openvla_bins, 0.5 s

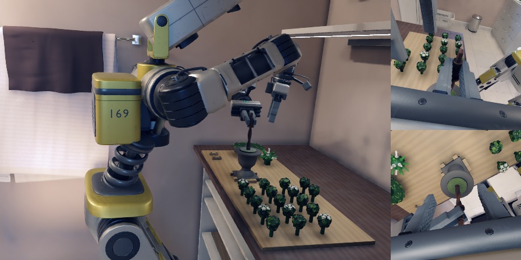R 264 -47 1157, -22 94 27, -17 23 -96, 66. L 197 -32 1180, 7 51 -86, -99 -3 -10, 12. Base. Camera 1255, 6 -97 -25

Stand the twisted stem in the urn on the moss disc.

128 131 124 129 131 131 154 128 133 129 128 128 128 0 128 128 128
